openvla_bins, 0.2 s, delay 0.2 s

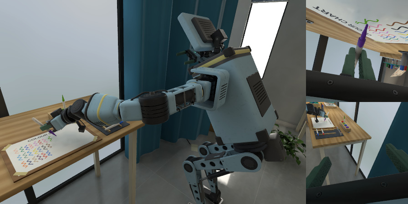R 212 -320 1208, -93 30 -23, -38 -69 62, 110. L -472 109 718, -90 37 23, -7 40 -91, 9. Base. Camera 472, 6 -92 -40

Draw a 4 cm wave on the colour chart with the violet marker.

128 128 128 128 128 128 255 128 128 128 128 128 128 0 128 128 128
